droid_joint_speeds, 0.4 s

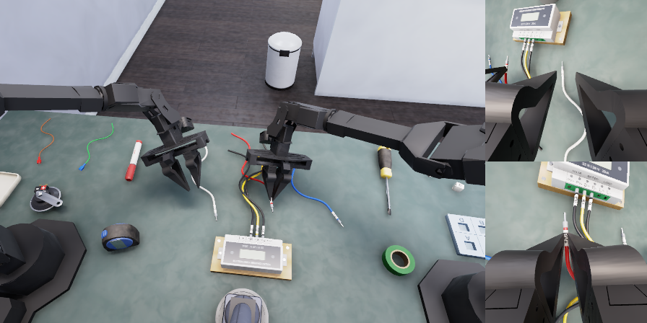R joints 52 39 71 32 89 30, 262 -44 54, -59 10 -80, -18 95 25, 4. L joints 41 11 110 41 70 27, 248 140 95, -46 -42 -78, -18 91 -38, 24. Camera -69 -4 627, 59 6 -80, 10 -99 1

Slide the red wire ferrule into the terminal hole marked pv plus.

[-0.07, -0.36, 0.85, 0.57, -0.73, -0.47, 1.00, 0.00, 0.00, 0.00, 0.00, 0.00, 0.00, 0.64]
